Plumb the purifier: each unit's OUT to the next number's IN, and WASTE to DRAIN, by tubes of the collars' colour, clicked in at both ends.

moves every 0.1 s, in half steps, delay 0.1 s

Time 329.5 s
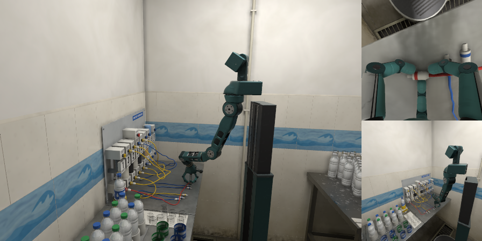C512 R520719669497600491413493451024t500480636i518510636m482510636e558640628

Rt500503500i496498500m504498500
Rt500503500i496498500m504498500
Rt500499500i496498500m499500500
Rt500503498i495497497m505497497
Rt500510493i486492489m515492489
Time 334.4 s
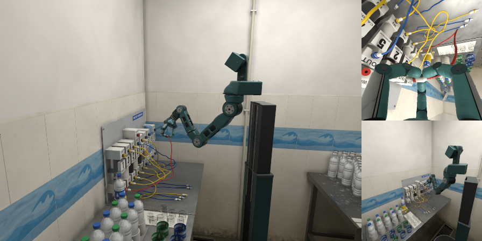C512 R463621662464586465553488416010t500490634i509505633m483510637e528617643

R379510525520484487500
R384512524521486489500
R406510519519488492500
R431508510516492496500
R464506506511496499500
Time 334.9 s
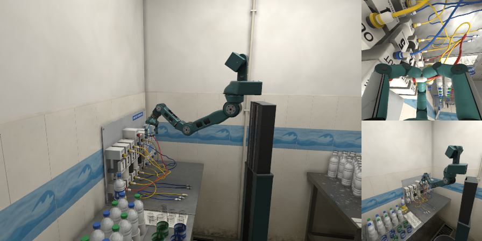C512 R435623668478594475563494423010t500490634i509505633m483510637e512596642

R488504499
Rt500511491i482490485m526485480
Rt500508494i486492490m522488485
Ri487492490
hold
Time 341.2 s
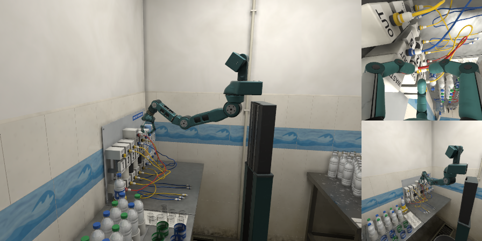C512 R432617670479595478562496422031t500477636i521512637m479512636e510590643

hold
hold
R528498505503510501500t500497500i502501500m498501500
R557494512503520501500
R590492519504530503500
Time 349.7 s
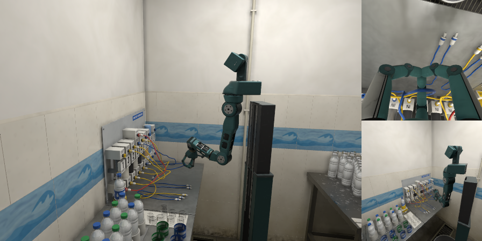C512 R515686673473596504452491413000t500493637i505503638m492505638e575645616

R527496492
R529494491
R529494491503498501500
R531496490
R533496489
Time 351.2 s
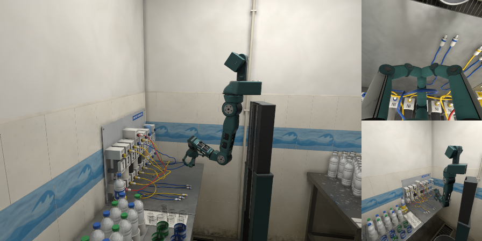C512 R515683674474596505452491413000t500493637i505503638m492505638e573644617

R481464508500502504500
R488476504
R496490500
hold
R501498497
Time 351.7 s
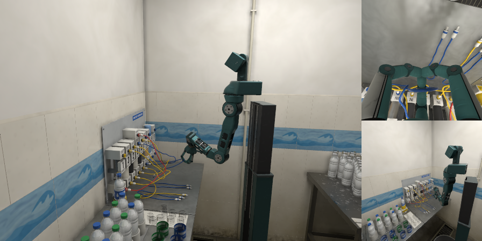C512 R513678676472596505451490413000t500493637i505503638m493504638e570644620

hold
hold
hold
R501506497e497508504
R501520497e497520504
R501536497e497534504
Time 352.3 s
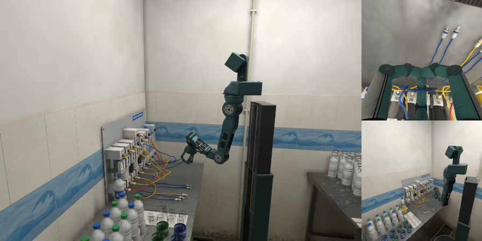C512 R513680676472596505452490413000t500493637i505503638m493504638e570646620

R501548497e499542503
R501556497e500546500
R501552497e500544500
R501542497e497542504
R499542498e497542504
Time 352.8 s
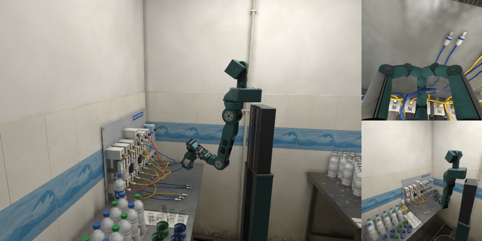C512 R513692675472596505451490413000t500493637i505503638m493504638e571657619

R499542498e496542505
R499544498e497542504
R499542498e497542504
R501542497e497542504
R501540497e496542505
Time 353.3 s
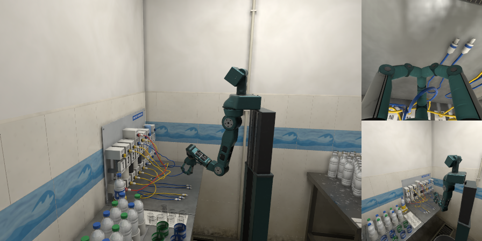C512 R513703676472596505452490413000t500493637i505503638m493504638e571668619

R501532497e494542506
R499518498e492528507
hold
hold
hold
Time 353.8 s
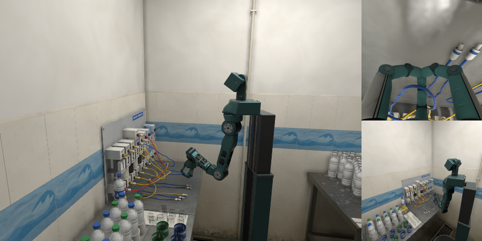C512 R513708676472596505452490413000t500493637i505503638m493504638e570674620

hold
hold
hold
R508500514502498499500
R515500533504494498500
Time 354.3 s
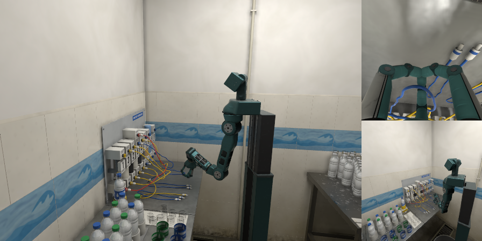C512 R513708676472596505452491413000t500493637i505503638m493504638e570674620

R522500554504488498500
R527500567504486498500
R529500575505484497500
R526500577510486497500
R519502576512488496500
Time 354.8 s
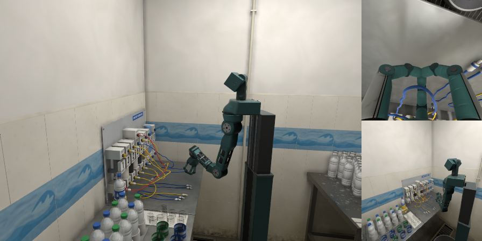C512 R520708694474596505462495407000t500493637i505503638m493504638e569673626

R512502577514488492500
R508504578516488491500
R504506578518490490500
R499506578519492490500
R496508577521492489500
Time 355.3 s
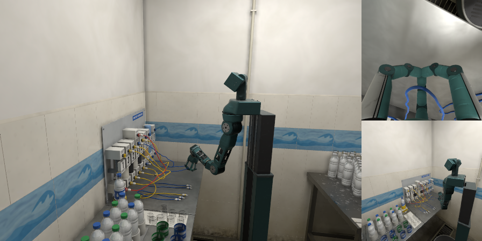C512 R522709715481597516472510405000t500493637i505503638m493504638e565670635

R491508575520492491500
R485510574517492493500
R479512575513492495500
R477514574512492496500
R471514573510492497500
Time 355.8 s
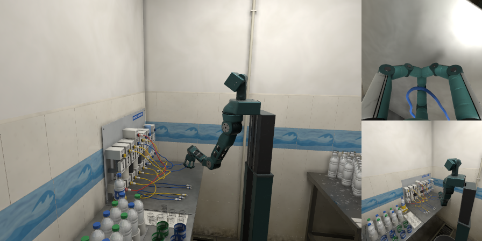C512 R519712735485595527480524405000t500493637i505503638m493504638e559664646

R468516572508492498500
R467516570506492499500
R467514566505492497500
R472510554504492498500
R481508536503494501500
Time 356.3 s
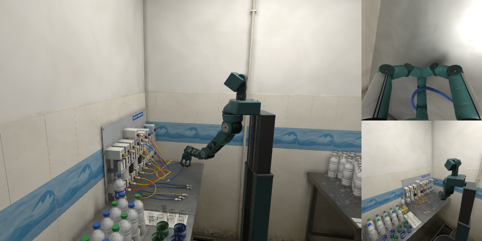C512 R511716753486594530488529405000t500493637i505503638m493504638e550648664

R492506515
hold
hold
hold
hold
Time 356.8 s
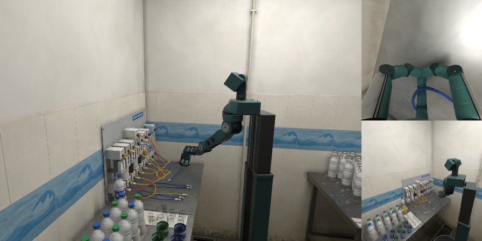C512 R510717756485594530489529405000t500493637i505503638m493504638e548642668

hold
R503496494
hold
hold
hold
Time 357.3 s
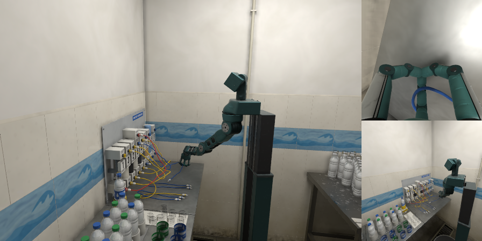C512 R510716756485594531489529405000t500493637i505503638m493504638e548644667

hold
R502498495
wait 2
R502498495
hold
Rt500500501i496498498m504498498
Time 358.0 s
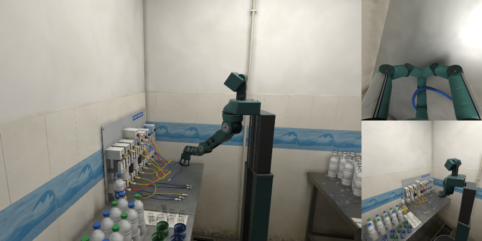C512 R510717755485594530489529405000t500493637i505503638m493504638e548644667

R500496496t500480511i516509510m485509509
Rt500463515i535520515m467519514
Rt500461512i537521512m465520512
Ri528516506m476514506
R507508492i526515504
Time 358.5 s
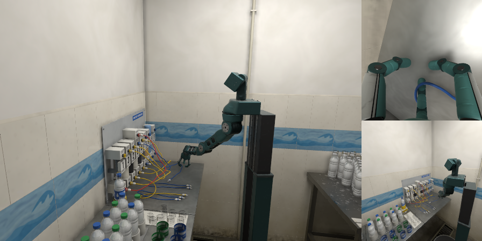C512 R509715756484594531489530405062t500455652i526515649m463522652e548643667

Ri526515503
Ri528516503
Rt500499500i529517503
Ri530517502
Ri531518502
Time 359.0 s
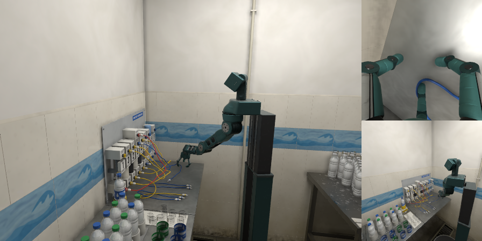C512 R508714756484594531489530405077t500449653i535520650m457525653e548642668

Ri532518501
Ri532518500
Ri532519499
Ri533519498
hold
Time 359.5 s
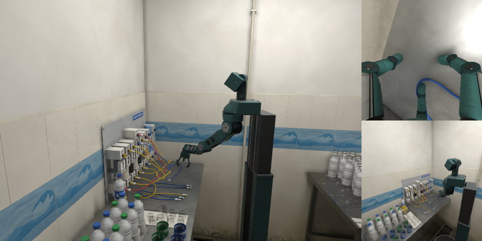C512 R508713757484594531489530405081t500449653i540523652m457525653e547642668

hold
R513526486i531518497
Ri531518497
R511526487
hold
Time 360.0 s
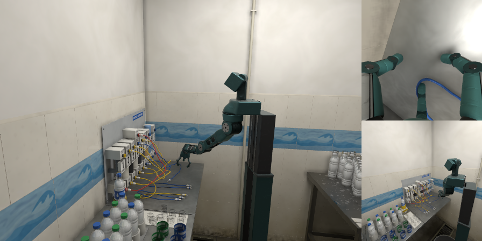C512 R508712757485594531489530405085t500449653i544526652m457525653e547642668

R511526487
hold
R511526487i526515498
R511524487
R510524485i525514498
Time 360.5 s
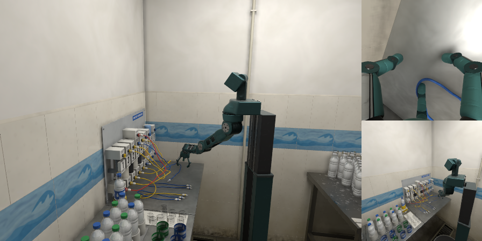C512 R508712757485594531489530405087t500449653i547527652m457525653e547641669

R510524485i523513498
Ri522513498
R508524486i521512498
Ri521512499
R508522486i520512499
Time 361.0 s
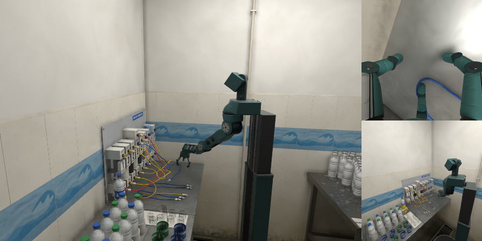C512 R507712757485594531490530405088t500449653i548528652m457525653e547641668

R508522486i519511499
R508522486i518510499
R507522487i516509499
hold
R507520487i514508500
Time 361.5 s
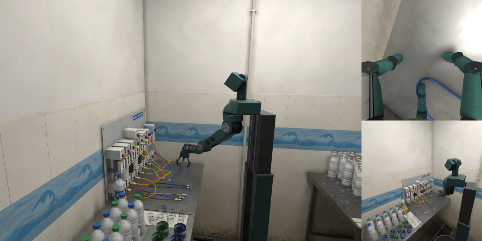C512 R507712757486594531490530405088t500449653i549528653m457525653e546641668

R503506485
R499486482i513507500
R496470480i509505499
R493456483i498499500
R493452483i487493500
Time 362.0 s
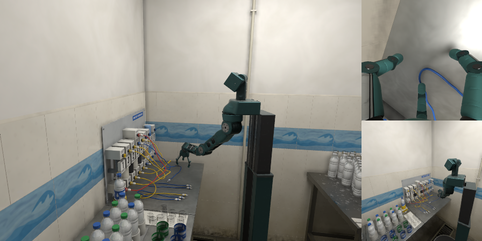C512 R506707754485594530489529405096t500449653i559534653m456525653e548647663

R491450484i486492500
R490454485i489494499
R491454487
R493468492
R497486495
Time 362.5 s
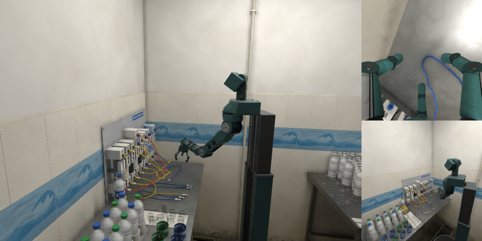C512 R504695751485594531489529405085t500449653i544526652m456525653e548649661

hold
hold
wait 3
R500502500
hold
R500500500
